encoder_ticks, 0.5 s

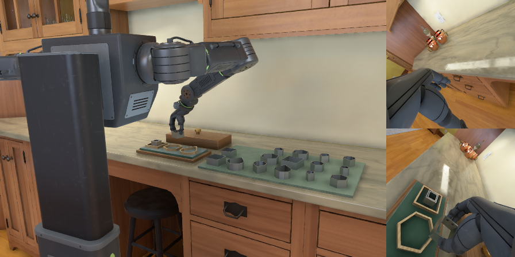R joints 95 22 -120 95 83 -26 13, 510 23 92, 0 -1 -100, 43 90 -1, 34, tips 12 17 104, 19 63 105, 5 63 105, -8 36 47, -18 35 43. L joints 90 130 -93 132 59 -64 55, 268 541 200, 0 0 -100, -71 -70 0, 81, tips 13 10 103, 18 -89 104, 3 -90 105, -11 -90 102, -24 -88 86. Torso joints 841. Base. Camera -660 -617 403, 88 42 -22, 43 -90 -3
3134,2302,687,3130,2996,1751,2202,34,12,17,104,19,63,105,5,63,105,-8,36,47,-18,35,43,3071,3524,992,3553,2716,1323,2673,81,13,10,103,18,-89,104,3,-90,105,-11,-90,102,-24,-88,86,841,0,0,2048

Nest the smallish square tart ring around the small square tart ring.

3046,2152,775,2983,3184,1693,1886,19,15,40,98,18,51,103,4,52,102,-8,35,48,-18,35,43,3071,3525,987,3555,2710,1325,2676,81,13,10,103,18,-89,104,3,-90,105,-11,-90,102,-24,-88,86,844,0,0,2048
